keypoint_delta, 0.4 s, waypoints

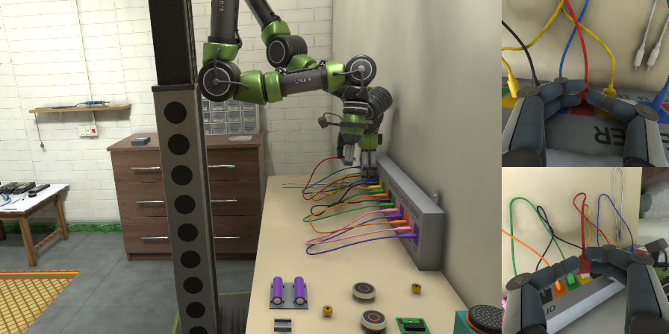R 237 277 1012, -6 88 47, 15 -46 88, 9, tips 0 -16 127, 12 7 130, -12 13 130. L 330 366 1124, -3 100 -6, 11 7 99, 2, tips 0 9 124, 12 -8 131, -12 -12 131. Base. Camera 1225, -1 27 96, 100 5 0

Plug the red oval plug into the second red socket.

R503501500500496507498504492t500504499i500496498m500497498 L507499499500500495501500504t500484489i500514489m500519488 B500500500
